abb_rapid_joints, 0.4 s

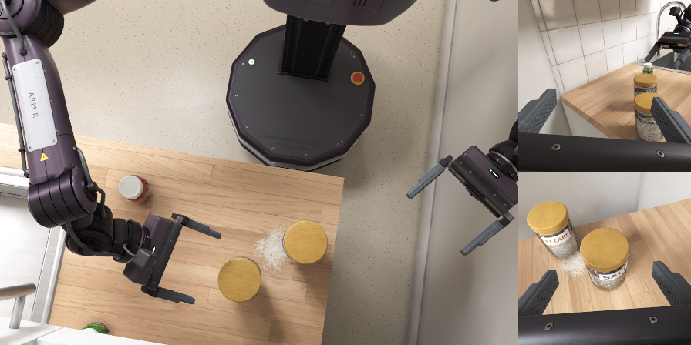R joints 80 54 -81 82 -52 33 -130, 598 -150 1070, 17 78 -60, 98 -21 0, 110. L joints -32 40 35 134 -39 12 -138, 459 229 1151, 75 -65 -7, -65 -73 -21, 110. Torso joints 786. Camera 546 -48 1981, -14 -3 -99, -16 99 -1
T_ROB_R: MoveAbsJ [80.4,54.0,-81.4,82.5,-51.8,33.1,-129.7], vmax, fine, tool0;
T_ROB_R: g_MoveTo 110.0;
T_ROB_L: MoveAbsJ [-31.9,39.9,34.6,134.3,-39.2,12.2,-138.2], vmax, fine, tool0;
T_ROB_L: g_MoveTo 110.0;
Set_torso [786.2];

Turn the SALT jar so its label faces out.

T_ROB_R: MoveAbsJ [83.1,46.8,-85.9,73.0,-54.9,39.6,-138.0], vmax, fine, tool0;
T_ROB_L: MoveAbsJ [-32.1,39.8,34.7,134.4,-39.3,12.3,-138.2], vmax, fine, tool0;
